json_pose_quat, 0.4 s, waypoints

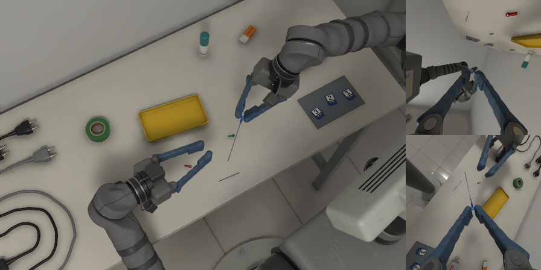R 410 -43 163, 8 46 -88, 75 56 36, 6. L 394 91 140, -3 -99 -11, 99 -2 -10, 16. Camera 38 414 1388, 29 -26 -92, -59 -80 4
{"right": {"position": [0.410, -0.043, 0.163], "rotation": [0.063, -0.407, -0.881, -0.232], "gripper": 0.006}, "left": {"position": [0.394, 0.091, 0.140], "rotation": [0.439, 0.508, 0.545, -0.501], "gripper": 0.016}}

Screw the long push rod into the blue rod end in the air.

{"right": {"position": [0.411, -0.053, 0.152], "rotation": [0.208, -0.669, -0.680, -0.217], "gripper": 0.000}, "left": {"position": [0.411, 0.090, 0.148], "rotation": [0.516, 0.513, 0.483, -0.487]}}
